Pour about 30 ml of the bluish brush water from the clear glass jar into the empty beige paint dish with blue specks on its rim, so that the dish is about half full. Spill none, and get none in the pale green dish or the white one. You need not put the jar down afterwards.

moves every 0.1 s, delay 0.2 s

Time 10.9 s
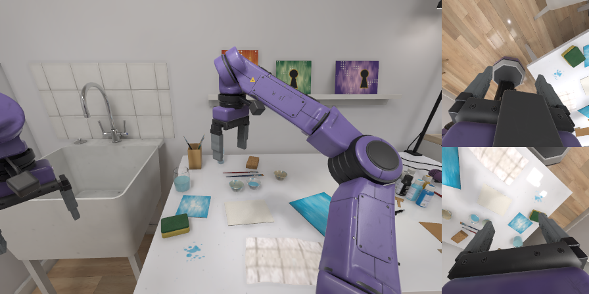C524 R507556364500600500431500427094e568544326 L413573313500600500569500573094e432535233

hold
R499501500500498500500
R498503502499494499500
R496507504498488498500
R494510507498481497500
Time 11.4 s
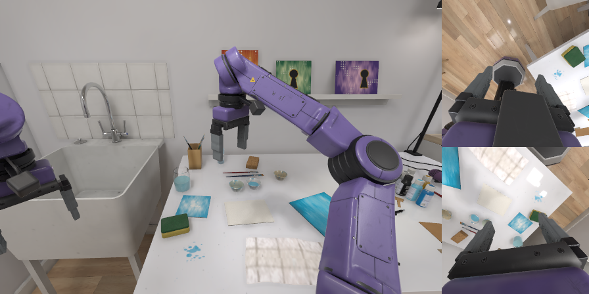C524 R507556364500600500432500427094e568544326 L413573313500600500569500573094e432535233

R491515510497473495500
R488519513497466494500
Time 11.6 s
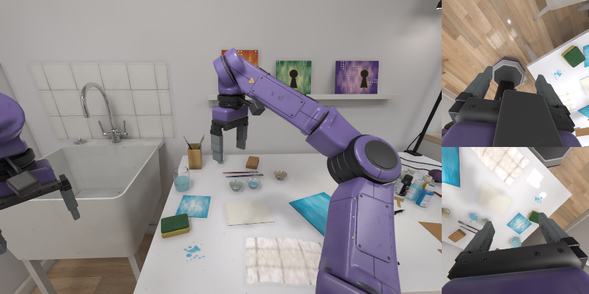C524 R506557365501600499435500424094e567543326 L413573313500600500569500573094e432535233

R486524517497458491500
R484527520497452490500
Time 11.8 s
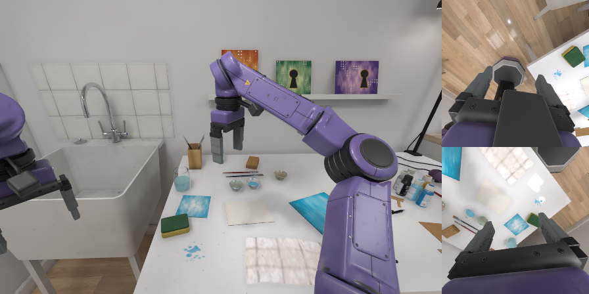C524 R505559366503600498445500416094e566543326 L413573313500600500569500573094e432535233

R482530523499448488500
R481532525500447486500
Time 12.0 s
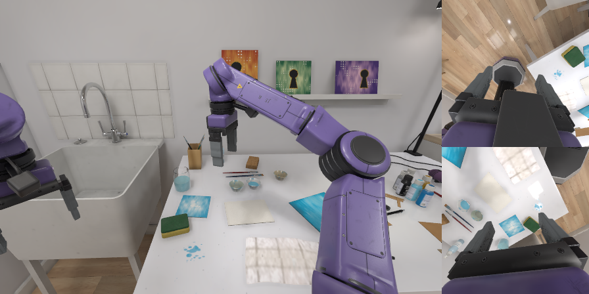C524 R503563369508600497464500407094e562542327 L413573313500600500569500573094e432535233

R480533528503446485500
R479533529505446484500
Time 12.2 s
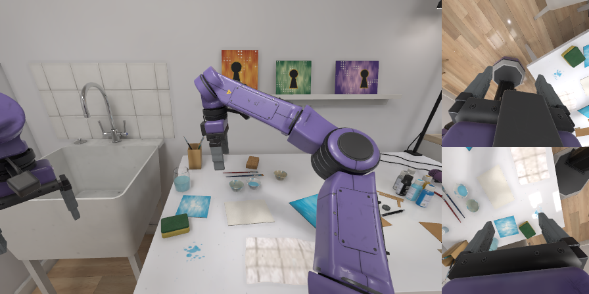C524 R500567372514599499491500400094e558540328 L413573313500600500569500573094e432535233

R477534531508446484500
R476535532511447485500
